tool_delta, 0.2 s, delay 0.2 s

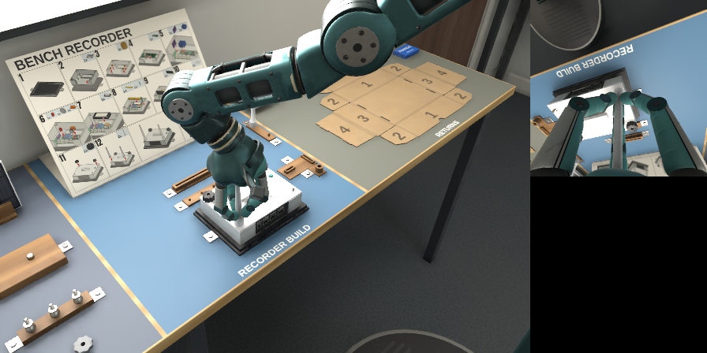R -44 596 604, 0 100 1, -99 0 11, 6, tips 0 -11 152, 10 6 151, -9 5 152. Base. Camera 1486, 0 65 76, 100 -1 0

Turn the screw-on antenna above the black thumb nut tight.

R500500501500501607494t500511495i486492491m515491491 B500500500
